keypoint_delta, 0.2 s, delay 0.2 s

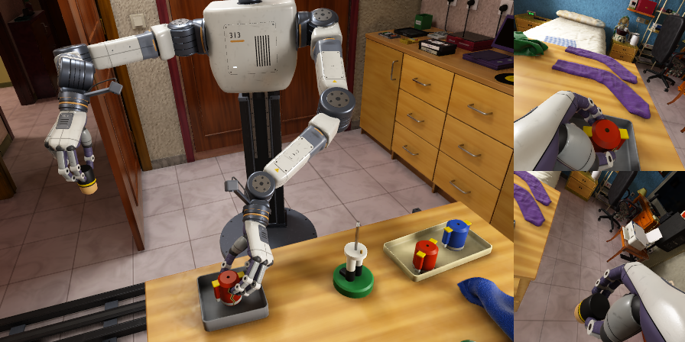R -434 439 752, 0 100 0, -15 0 -99, 33, tips 15 23 124, 24 70 125, 6 71 124, -10 43 56, -22 42 50. L -101 634 573, -63 65 -43, -58 -2 82, 41, tips 15 -17 124, 23 -73 125, 6 -73 125, -10 -43 56, -22 -42 51. Base. Camera 697, -4 53 85, 100 7 0

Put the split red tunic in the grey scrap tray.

R500500500498499485503499516t501513497i499493498m500494498r500500500l500500500 L500510501509501487492500511t502470493i499515497m500513496r500500500l500500500 B500500500
